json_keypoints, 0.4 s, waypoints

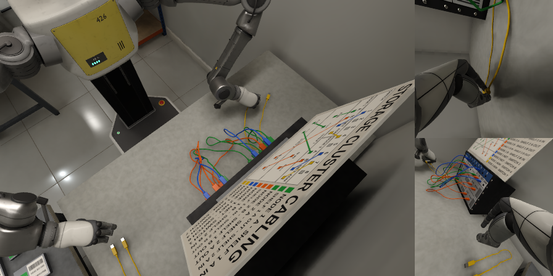R 621 -348 193, 13 21 -97, 66 71 25, 8, tips 16 34 134, 17 68 135, 7 47 80, -11 43 71. L 531 435 38, -19 68 -71, -96 -28 -1, 1, tips 16 -38 134, 17 -62 136, 7 -47 72, -11 -44 64. Base. Camera 829 -98 941, -29 24 -93, 65 76 -1
{"right": {"points": [604.9, -373.4, 308.6, 611.6, -357.5, 189.1, 629.9, -337.9, 195.9], "thumb": [15.8, 33.6, 134.2], "index": [16.6, 68.2, 135.4], "middle": [6.8, 46.9, 79.8], "ring": [-10.7, 43.5, 70.9]}, "left": {"points": [553.9, 353.2, 122.5, 520.8, 431.9, 37.5, 541.0, 437.7, 37.6], "thumb": [16.4, -37.5, 134.4], "index": [17.0, -62.2, 136.1], "middle": [6.6, -47.3, 72.2], "ring": [-10.6, -44.3, 63.6]}, "base": [0.0, 0.0, 0.000]}

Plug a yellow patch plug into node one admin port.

{"right": {"points": [605.3, -373.2, 308.5, 611.7, -357.3, 188.9, 630.3, -337.5, 195.8], "thumb": [15.6, 33.7, 134.2], "index": [17.0, 68.8, 135.9], "middle": [6.7, 47.6, 79.9], "ring": [-10.7, 43.6, 70.3]}, "left": {"points": [554.6, 353.8, 127.6, 521.8, 432.6, 42.7, 541.0, 438.2, 42.8], "thumb": [18.4, -53.8, 128.8], "index": [19.3, -45.7, 129.6], "middle": [6.6, -47.9, 68.4], "ring": [-10.6, -45.3, 60.6]}}
